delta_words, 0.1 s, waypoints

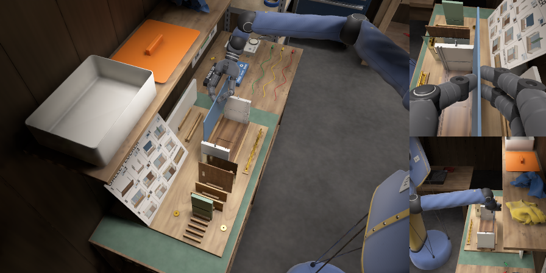R 49 1009 990, -33 70 -63, -90 -5 42, 0, tips 0 -10 176, 15 10 177, -15 10 177. Base. Camera 1332, -1 79 61, 100 1 0

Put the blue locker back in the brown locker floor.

R down 8 open 1t500524487i500480490m500480490 B500500500
